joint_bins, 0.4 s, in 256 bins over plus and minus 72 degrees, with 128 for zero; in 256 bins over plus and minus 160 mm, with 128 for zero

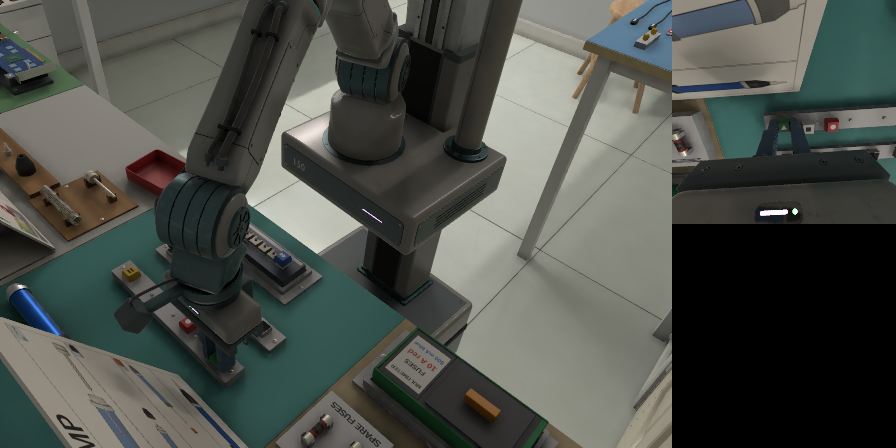R joints -25 38 0 86 -1 55 22, 582 247 29, 1 0 -100, 7 -100 0, 17. Torso joints 414. Camera 783 598 610, -55 -49 -67, -71 70 7

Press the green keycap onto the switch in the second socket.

127 125 127 128 129 131 131 17 128
